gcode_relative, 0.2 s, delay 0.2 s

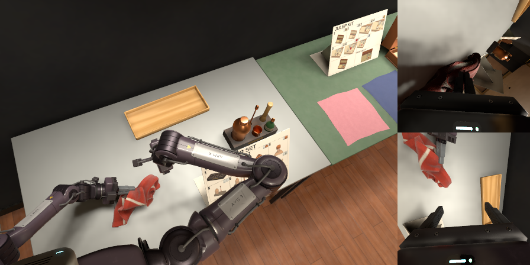R 435 -291 270, 39 0 -92, 92 0 39, 100. L 430 -146 46, -21 -89 -41, 44 -46 77, 3. Base. Camera 13 -199 1260, 41 -25 -88, -42 -91 6

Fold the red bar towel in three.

T1 G91 G1 X-1.4 Y0.6 Z-3.6 A1.1 B0.9 C0.2 S100.1
T2 G91 G1 X-1.3 Y6.0 Z16.6 A5.5 B-3.7 C-3.5 S0.1
